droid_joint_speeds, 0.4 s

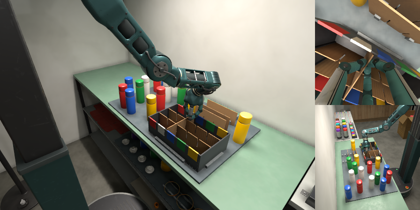R joints 17 30 46 40 -92 68, 504 -52 108, -1 5 -100, 0 -100 -5, 0, tips 0 -10 153, 6 3 150, -6 3 151. Torso joints 835. Base. Camera -94 -522 632, 54 66 -52, 78 -63 0

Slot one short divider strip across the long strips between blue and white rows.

[0.00, 0.04, -0.13, 0.00, 0.07, -0.06, 0.84, 0.000, 0.000, 0.000, 0.000, 0.000, 0.000, 0.000, 0.000, 0.000, 0.000, 0.000, 0.000, 0.000]
